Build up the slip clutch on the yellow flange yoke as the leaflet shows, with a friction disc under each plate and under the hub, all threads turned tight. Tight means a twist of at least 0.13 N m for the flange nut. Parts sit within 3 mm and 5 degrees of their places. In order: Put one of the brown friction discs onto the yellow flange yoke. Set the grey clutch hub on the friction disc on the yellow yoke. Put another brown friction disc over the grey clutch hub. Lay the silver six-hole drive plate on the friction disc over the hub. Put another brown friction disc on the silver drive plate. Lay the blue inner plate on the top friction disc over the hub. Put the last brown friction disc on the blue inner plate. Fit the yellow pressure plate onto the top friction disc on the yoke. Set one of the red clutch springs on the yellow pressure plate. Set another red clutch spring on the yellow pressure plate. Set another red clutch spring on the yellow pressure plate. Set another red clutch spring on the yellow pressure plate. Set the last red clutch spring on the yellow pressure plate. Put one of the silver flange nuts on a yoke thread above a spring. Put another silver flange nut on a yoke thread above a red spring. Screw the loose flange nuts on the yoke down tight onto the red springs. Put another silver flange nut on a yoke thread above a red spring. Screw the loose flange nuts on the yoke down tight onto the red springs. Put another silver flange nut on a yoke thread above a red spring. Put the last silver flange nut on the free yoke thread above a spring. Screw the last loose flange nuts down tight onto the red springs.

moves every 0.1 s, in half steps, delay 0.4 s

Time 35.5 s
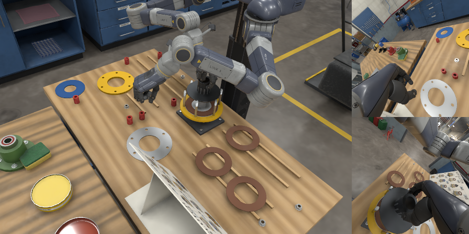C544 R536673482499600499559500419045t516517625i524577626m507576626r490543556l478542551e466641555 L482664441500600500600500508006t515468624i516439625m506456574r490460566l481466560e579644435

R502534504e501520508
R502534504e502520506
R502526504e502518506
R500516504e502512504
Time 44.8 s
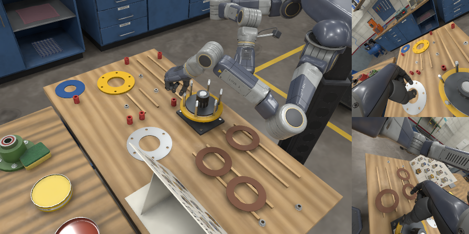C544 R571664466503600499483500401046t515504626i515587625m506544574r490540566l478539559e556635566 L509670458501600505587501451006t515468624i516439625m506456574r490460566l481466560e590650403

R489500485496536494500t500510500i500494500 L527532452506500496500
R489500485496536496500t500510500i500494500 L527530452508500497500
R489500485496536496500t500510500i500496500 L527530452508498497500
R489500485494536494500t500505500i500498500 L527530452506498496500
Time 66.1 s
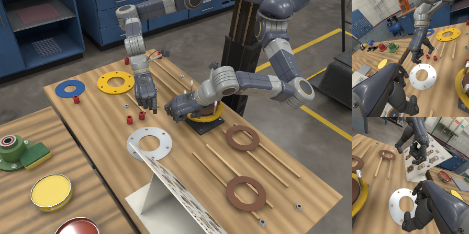C544 R486688457516599503523499403032t516515609i515580610m506543574r490540565l479539559e454645557 L513675431501599515600500490033t516486609i515420610m506457575r490460566l478461560e607651441

R474552498495468508500 L466588502492536505500
R474552500495468508500 L466588502492534505500
R474548502495470508500 L468584502492532505500
R478540501494472506500 L472574504492530505500
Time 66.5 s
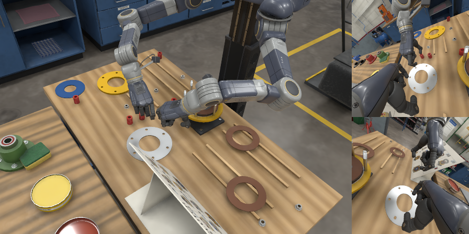C544 R481695455509600504545499411032t516514609i515580610m506543575r490540566l478539559e457649553 L505684430503600508593500463034t515486609i515420610m506457575r490460566l478461560e596652440

R484530501496480504500 L480552503494522504500
R492518501496488504500 L488530503496512502500
R498506502498494502500 L496512502
R500500504 L502502502498502500500
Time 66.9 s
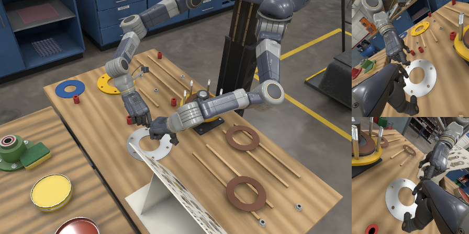C544 R474707454502600502565500424032t516514609i515580610m506543575r490540566l478539559e461654548 L497704429502600503580500440034t515486609i515420610m506457575r490460566l478461560e584657443

hold
hold
hold
hold
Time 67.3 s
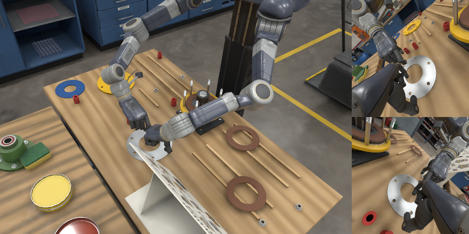C544 R472712454500600500573500431032t516514609i515580610m506543575r490540566l478539559e463655546 L494712429501600500573500432034t515486609i515420610m506457575r490460566l478461560e577659446

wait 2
R500506502 L500504502
R500516502500500502500 L500514502
R500526504 L502524504
R500534504e509506489 L502532502500500502500e494506504
R502536502 L502536502
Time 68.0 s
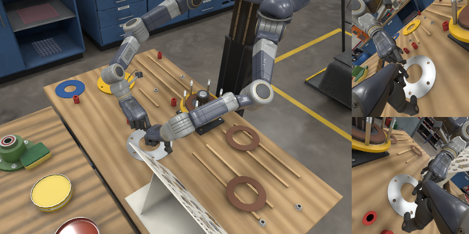C544 R472712454500600500573500431032t516514609i515580610m506543575r490540566l478539559e463655546 L494712429500600500573499431034t515486609i515420610m506457575r490460566l478461560e577658446

R502534502 L502536502
R502526504 L500528504
R500518504 L500518504
R500508502
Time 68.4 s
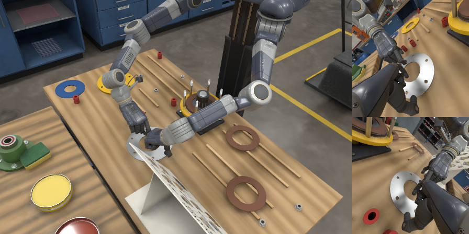C544 R471718454499600500573500431032t516514609i515580610m506543575r490540566l478539559e465657545 L494717429500600500573500431034t515486609i515420610m506457575r490460566l478461560e577660447

hold
L502500502
hold
Rt501504498i501496498 Lt501496498i501505498
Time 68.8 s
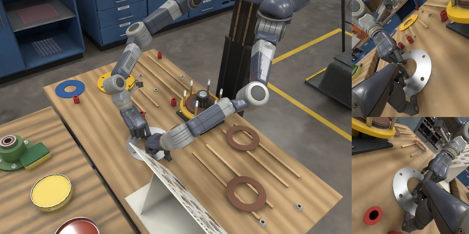C544 R471724454499600500573500431032t516514609i515580610m506543575r490540566l478539559e466659544 L494724429500600500573500431034t515487609i515420610m506457575r490460566l478461560e575662448

Rt501509498i501493499 Lt501491498i501508499
R502500504t500509499i501491498m500500498r500500499l501500499 Lt500491498i501509498m500500498r500500499l500500498
Rt500510498i501491497m500500497r500500497l501500497 Lt500488498i501511497m500500497r500500497
Rt500506499i501495498m500500497 Lt501489498m500500497l501500497
Rt500509497i501492497m500500497r500500497l500500498 Lt501488498i502511496m500500497r500500497
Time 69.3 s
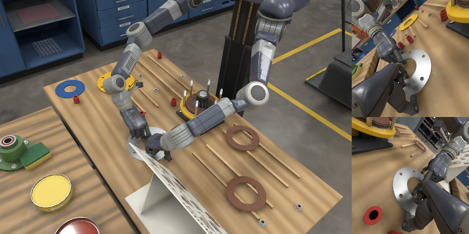C544 R471724454499600500573500431031t516515608i516579609m506543575r490540566l478539559e467659544 L494724429500600500573500431032t516486608i516421609m506457575r490460566l478461560e575662448

Rm500500497r500501498l500501498 Li502512495m500500497r500500497l501499498
Rt501511496i502490496r500501498 Lt501486496i502513494m500500497l500500498
R504498502500498500500 Lt501485495i502514493m500500497r500499498l500500498
Rt501513496i502488496m500500498r500501499
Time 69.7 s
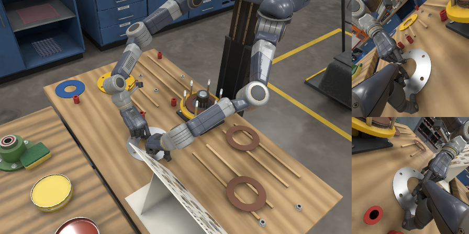C544 R471724454499600500572500431027t516518608i516576608m506543572r490540563l479539557e467659544 L494724429500600500573500431028t516483608i516424609m506456572r490460563l479461558e575662448

R504498502 Lt501484495i502515493m500499498r500499498l500499498
hold
Rt501514495i502486495r500500499l500500499 Lt502483495i503517492m500500498r499499498
hold
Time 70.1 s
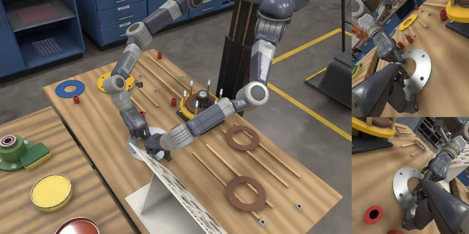C544 R471724454499600500573501431026t516518607i516576608m506543569r490541561l479540555e467659544 L494724429500600500572500431028t516482607i516423608m506456568r490459560l479460555e575662448

Rt501516495i503485495m500501499r500500499 Lt502482495i503518492m500500499l500499499
hold
Rt501517494i503484494r500501499l501500499 Lt502481494i504519491r500499499
R504496502 L500496504
Rt501518494i503482493m500500499r500500499 Lt501479493i503520490m500500499
R504494502 L500494504
R504492502t501519493i503481492m500500499r500500499l500501499 L500492504t501478492i502521490l500500499
R504488502 L498488504
